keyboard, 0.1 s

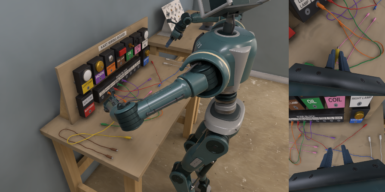R 155 605 1417, -50 86 13, 25 0 97, 28. L -146 805 959, 7 75 65, 100 0 -10, 11. Base. Camera 882, 0 59 81, 100 1 0

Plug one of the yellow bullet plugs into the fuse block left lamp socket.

L> a3 w7 q4 x11
